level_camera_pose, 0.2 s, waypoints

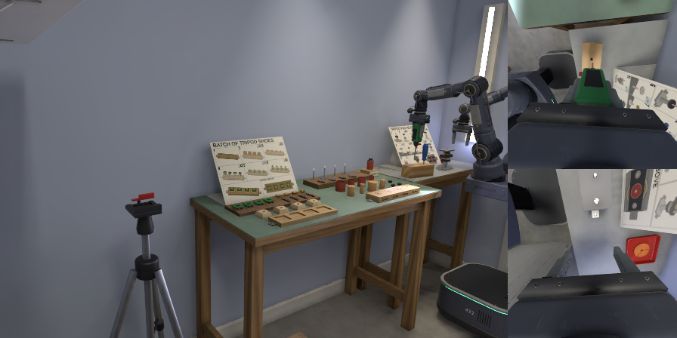R 1369 384 2483, -3 100 -2, -55 0 83, 80. L 963 298 2211, 1 100 1, -40 0 91, 42. Base. Camera 548, 0 23 97, 100 -2 0
R842596871497600498445500583080 L741575803501600501460500591042 B500500500

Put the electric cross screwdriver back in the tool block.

R843595871500600500445500584080 L740575801501600500460500592030
